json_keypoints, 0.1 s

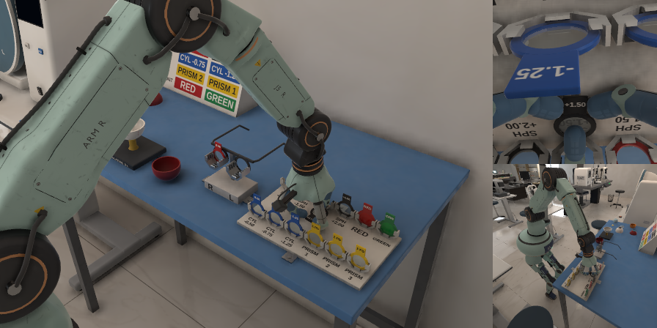R 506 -199 2, 19 -5 -98, 70 71 10, 22, tips 0 -19 133, 17 10 133, -16 9 133. Base. Camera -243 -488 688, 70 42 -57, 50 -86 -2
{"arm": {"points": [482.9, -193.5, 119.7, 491.1, -214.3, -0.1, 520.5, -184.4, 4.2], "thumb": [0.0, -18.8, 132.7], "index": [17.1, 9.6, 132.7], "middle": [-16.3, 9.3, 133.0]}, "base": [0.0, 0.0, 0.000]}

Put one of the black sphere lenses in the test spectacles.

{"arm": {"points": [483.0, -193.4, 119.5, 493.8, -211.7, 0.1, 518.2, -187.0, 3.6], "thumb": [0.0, -16.8, 132.6], "index": [14.1, 8.4, 132.7], "middle": [-11.3, 6.4, 133.0]}}
